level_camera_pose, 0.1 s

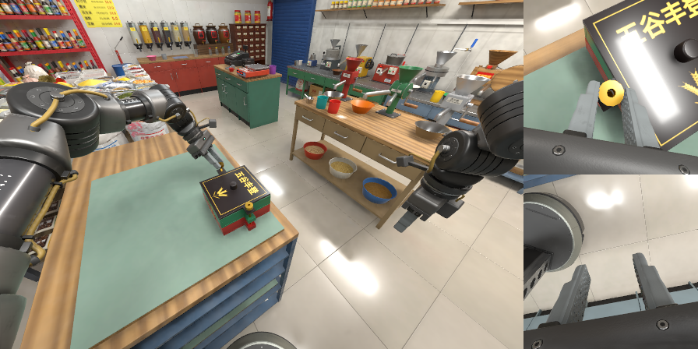R 366 381 253, 0 100 1, 84 -1 54, 46. L -169 416 542, 52 85 -7, -13 0 -99, 24. Base. Camera 572, 0 66 75, 100 0 0
R591595313500600501584499554046 L458604385552585493487500401024 B500500500

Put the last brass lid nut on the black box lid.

L458605385552585493487500401000
